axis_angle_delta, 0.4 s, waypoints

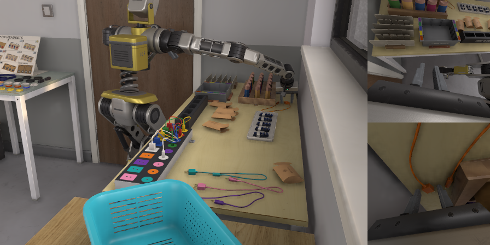R 403 -692 769, 50 7 -86, -30 95 -10, 41. L 370 6 948, 0 -67 -74, -100 0 0, 22. Base. Camera -1478 -1189 1320, 80 49 -34, 52 -85 0

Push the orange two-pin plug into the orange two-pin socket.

right position: -0.1 0.0 -0.2; rotation: -0.95 0.31 -0.08 0.2; gripper: 0.1
left position: 0.0 0.0 0.0
